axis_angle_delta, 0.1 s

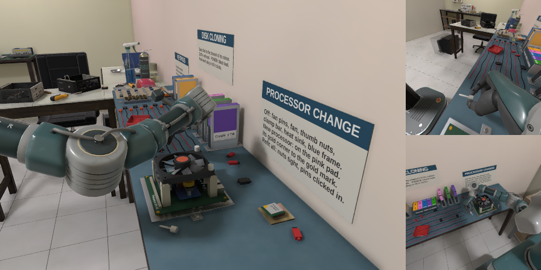R 511 6 55, -51 -1 -86, -3 100 0, 2, tips 15 34 124, 16 57 125, 7 45 63, -10 43 56, -22 42 51. Base. Camera 371 -773 429, 34 86 -38, 93 -37 -1

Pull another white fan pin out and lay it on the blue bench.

position: 0.0 0.1 -3.1; rotation: 0.16 0.98 0.14 1.1; gripper: 0.0; thumb: 0.1 1.2 -0.4; index: 0.2 -1.2 -0.5; middle: 0.0 0.0 0.0; ring: 0.0 0.0 0.0; little: 0.0 0.0 0.0
base: 0.0 0.0 0.0
